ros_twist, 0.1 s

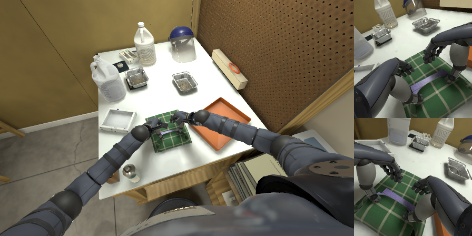R 528 -117 918, -4 36 -93, 99 16 2, 65, tips 16 6 124, 21 87 126, 4 84 125, -12 86 122, -28 86 109. L 525 -39 917, -1 -36 -93, -100 9 -2, 66, tips 15 -5 125, 21 -87 125, 4 -85 125, -13 -85 122, -27 -86 109. Base. Head -15 55. Camera 120 -19 1601, 55 -15 -82, -26 -97 0

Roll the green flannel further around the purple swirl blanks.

right_twist: {linear: {x: -0.006, y: -0.003, z: 0.004}, angular: {x: -0.01, y: -0.10, z: 0.03}}
right_gripper: {position: 0.057}
right_thumb: {thumb_x: 0.000, thumb_y: 0.009, thumb_z: 0.000}
right_index: {index_x: 0.000, index_y: -0.021, index_z: 0.000}
right_middle: {middle_x: 0.000, middle_y: -0.029, middle_z: 0.001}
right_ring: {ring_x: 0.000, ring_y: -0.015, ring_z: 0.000}
right_little: {little_x: 0.001, little_y: -0.026, little_z: 0.002}
left_twist: {linear: {x: -0.015, y: 0.001, z: 0.009}, angular: {x: 0.01, y: -0.18, z: -0.08}}
left_gripper: {position: 0.058}
left_thumb: {thumb_x: 0.000, thumb_y: 0.000, thumb_z: 0.000}
left_index: {index_x: 0.000, index_y: 0.009, index_z: 0.001}
left_middle: {middle_x: 0.000, middle_y: 0.024, middle_z: 0.000}
left_ring: {ring_x: 0.001, ring_y: 0.024, ring_z: 0.000}
left_little: {little_x: 0.001, little_y: 0.022, little_z: 0.004}
cmd_vel: {linear: {x: 0.000, y: 0.000}, angular: {z: 0.00}}
head: {pan: 0.00, tilt: 0.00}
